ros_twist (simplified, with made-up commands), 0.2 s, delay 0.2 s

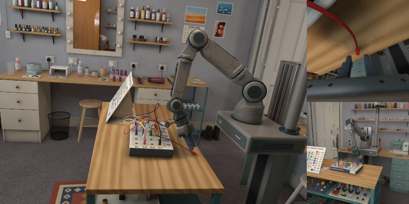R 349 49 843, -44 30 -85, -57 -82 0, 28. Base. Camera 774 1093 1393, -18 -94 -29, -98 16 9

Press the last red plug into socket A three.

twist: {linear: {x: 0.004, y: -0.002, z: -0.048}, angular: {x: 0.00, y: 0.00, z: 0.00}}
gripper: {position: 0.028}
cmd_vel: {linear: {x: 0.000, y: 0.000}, angular: {z: 0.00}}
